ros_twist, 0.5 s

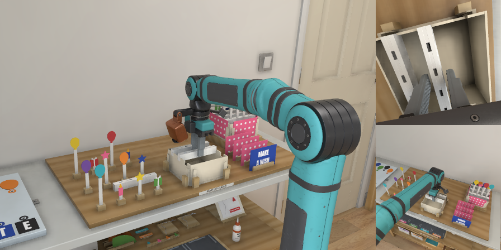R 518 -278 96, 0 0 -100, -92 40 0, 26. Base. Camera -136 785 654, 51 -78 -35, -83 -56 4

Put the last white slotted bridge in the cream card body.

twist: {linear: {x: 0.003, y: 0.006, z: 0.054}, angular: {x: 0.00, y: 0.00, z: 0.00}}
gripper: {position: 0.026}
cmd_vel: {linear: {x: 0.000, y: 0.000}, angular: {z: 0.000}}
